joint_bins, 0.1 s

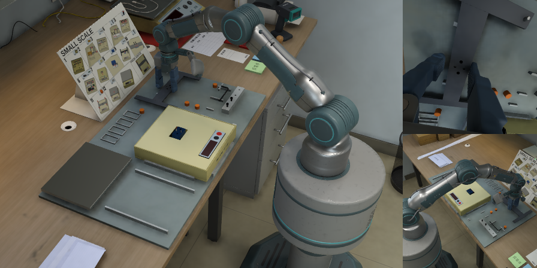R joints 14 56 65 -2 63 -106, 690 -177 32, -8 0 -100, -100 -4 8, 51. Torso joints 69. Base. Camera -149 1273 1259, 33 -67 -66, -89 -45 1

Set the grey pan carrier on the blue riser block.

128 128 128 128 128 128 143 128 128 128 128
